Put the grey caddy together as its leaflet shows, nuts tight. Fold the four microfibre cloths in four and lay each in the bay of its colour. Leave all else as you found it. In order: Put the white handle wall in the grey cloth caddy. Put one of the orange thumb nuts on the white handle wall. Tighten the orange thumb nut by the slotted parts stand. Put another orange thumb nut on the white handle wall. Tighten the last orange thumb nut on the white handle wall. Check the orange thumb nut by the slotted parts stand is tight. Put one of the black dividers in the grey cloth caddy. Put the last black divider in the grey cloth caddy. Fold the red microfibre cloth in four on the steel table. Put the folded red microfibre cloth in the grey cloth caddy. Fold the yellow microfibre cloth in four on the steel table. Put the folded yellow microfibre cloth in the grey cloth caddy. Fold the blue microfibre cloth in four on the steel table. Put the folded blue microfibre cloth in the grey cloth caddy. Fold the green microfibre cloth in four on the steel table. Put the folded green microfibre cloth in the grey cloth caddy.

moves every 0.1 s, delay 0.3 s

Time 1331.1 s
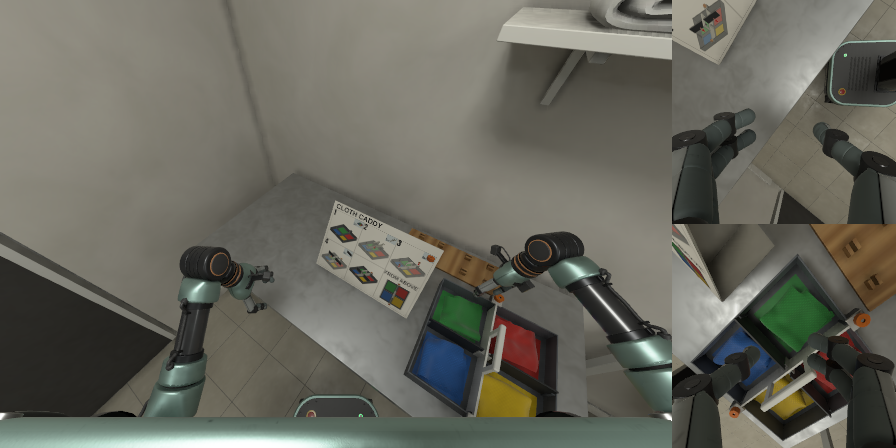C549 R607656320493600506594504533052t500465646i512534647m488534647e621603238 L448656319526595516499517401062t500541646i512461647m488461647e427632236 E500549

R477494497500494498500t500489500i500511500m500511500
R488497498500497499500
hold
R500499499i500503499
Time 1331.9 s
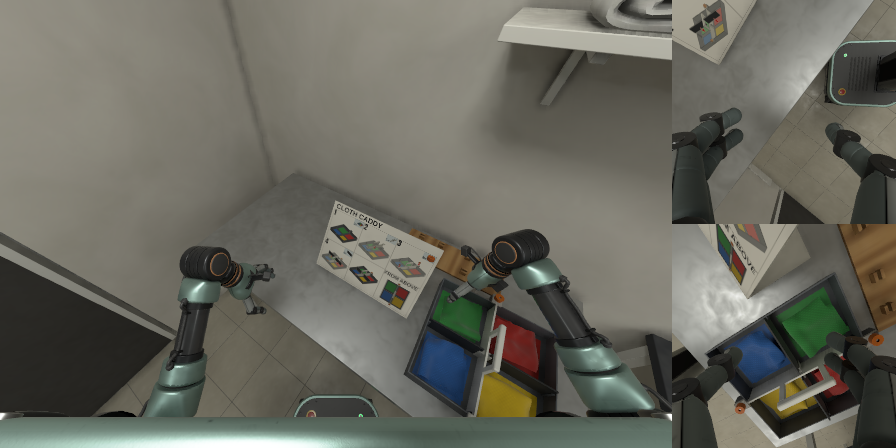C549 R592653318497600506588499547084t500449646i512550647m488550647e611614239 L448656319526595516499517401084t500551646i512450647m488450647e427632236 E500549

B481507466
B474509453
R499497494 B468512442
B463514432
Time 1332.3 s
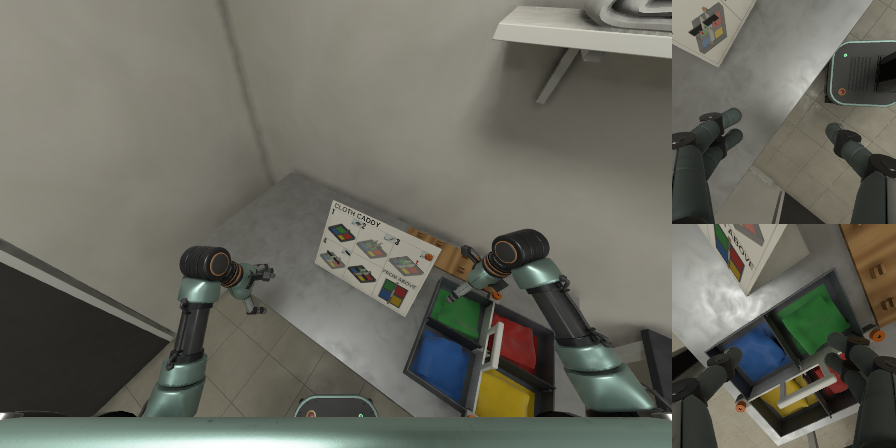C549 R592653318497600506588500547084t500449646i512551646m488550647e611613234 L448656318526595516499517401084t500551646i512450647m488450647e426632234 E500549

B460515426
B458516421
B457517420
B459517423
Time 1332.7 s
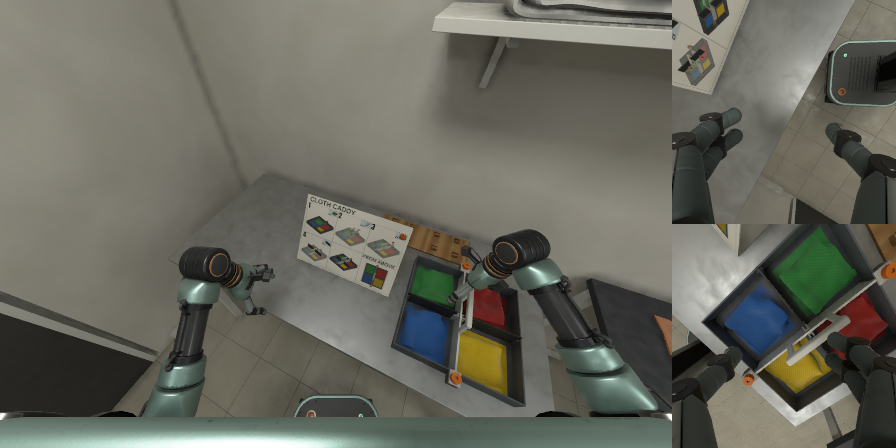C549 R592653318497600506588499547084t500449646i512551646m488550647e611613234 L447656318526595516499517401084t500551646i512450647m488450647e426632236 E500549

B462515429
B465513434
B471510445
B477508456
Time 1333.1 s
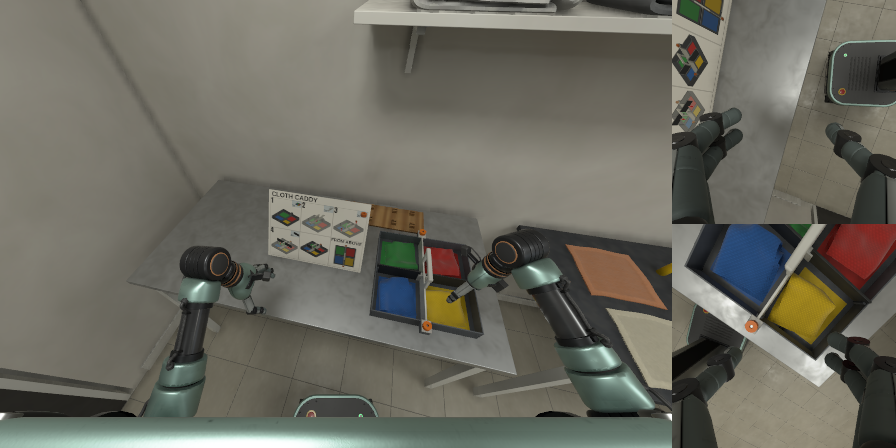C549 R592653318497600507588500547084t500449646i512551646m488550647e610614235 L447656319526595516499517401084t500551646i512450647m488450647e426632237 E500549

B484506470
B492503485
hold
hold
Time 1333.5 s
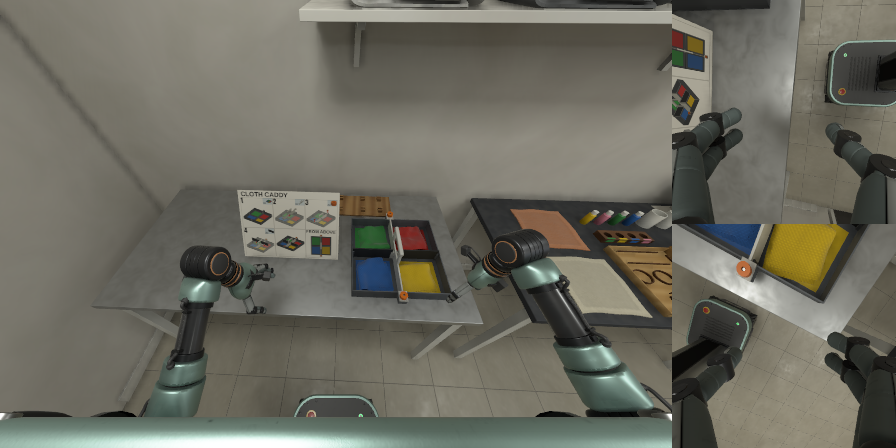C549 R592653319497600507588499547084t500449646i512551646m488550647e611614241 L448656319526595517499517402084t500551646i512450647m488450647e427632238 E500549

hold
hold
hold
hold
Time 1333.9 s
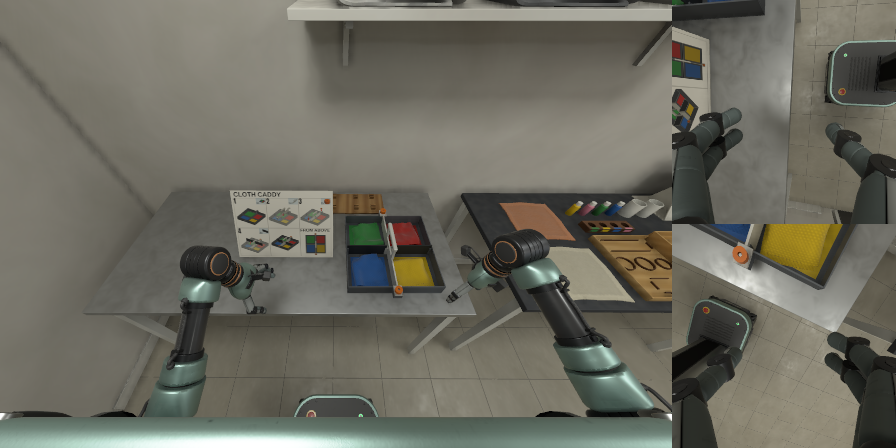C549 R592653318497600506588499547084t500449646i512551646m488550647e611614239 L448656319526595516499517401084t500551646i512450647m488450647e427632236 E500549

hold
hold
hold
hold
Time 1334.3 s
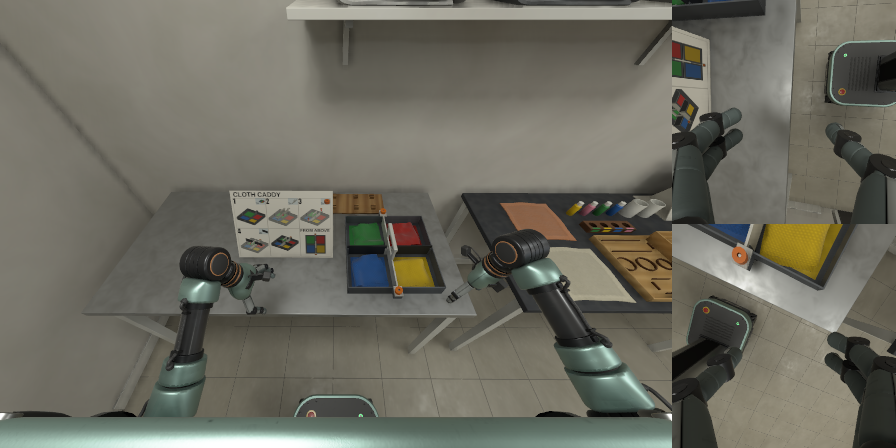C549 R592653318497600506588499547084t500449646i512551646m488550647e611614239 L448656319526595516499517401084t500551646i512450647m488450647e427632237 E500549

hold
hold
hold
hold
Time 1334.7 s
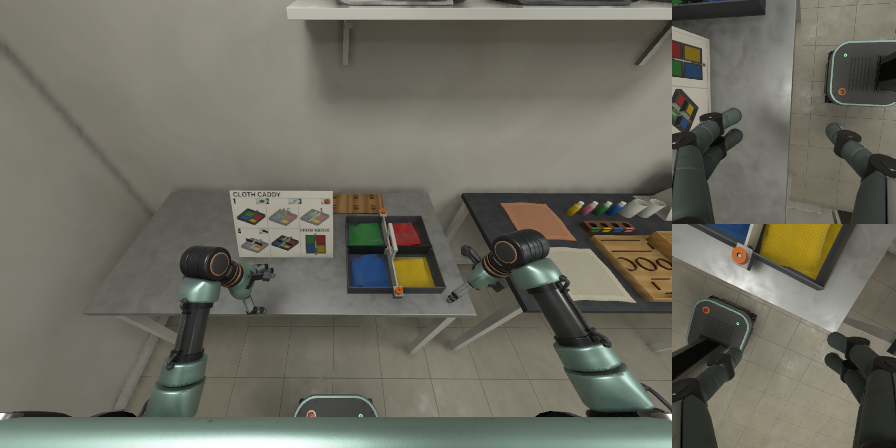C549 R592653318497600506588499547084t500449646i512551646m488550647e611614239 L448656319526595516499517401084t500551646i512450647m488450647e427632236 E500549

hold
hold
hold
hold
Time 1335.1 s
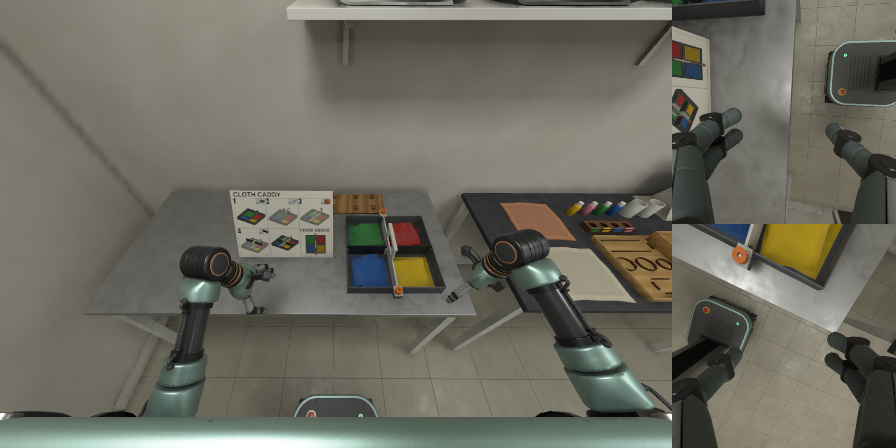C549 R592653318497600506588499547084t500449646i512551646m488550647e611614239 L448656319526595516499517401084t500551646i512450647m488450647e427632236 E500549

hold
hold
hold
hold
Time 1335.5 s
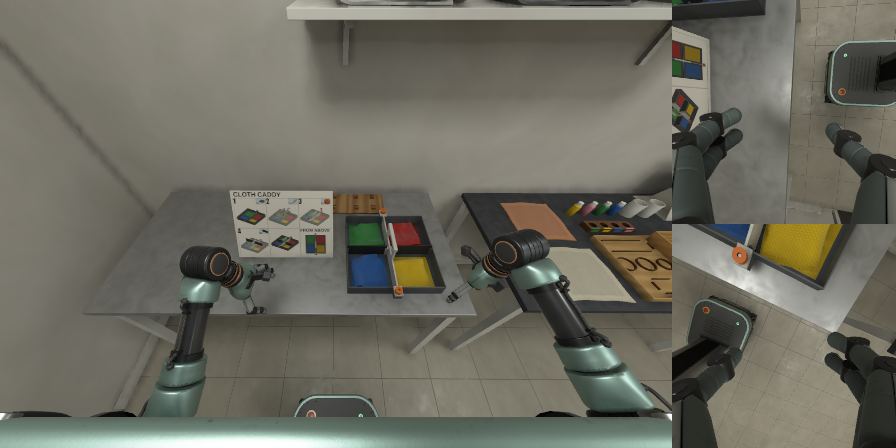C549 R592653318497600506588499547084t500449646i512551646m488550647e611614239 L448656319526595516499517401084t500551646i512450647m488450647e427632236 E500549

hold
hold
hold
hold
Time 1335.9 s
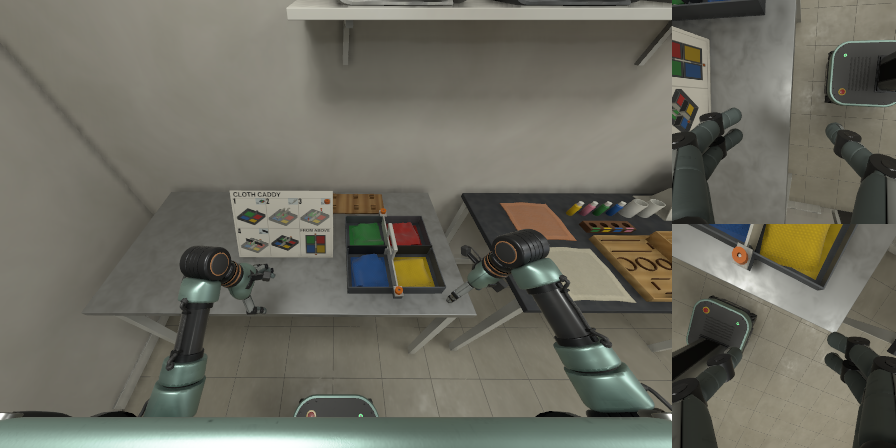C549 R592653318497600506588499547084t500449646i512551646m488550647e611614239 L448656319526595516499517401084t500551646i512450647m488450647e427632236 E500549

done
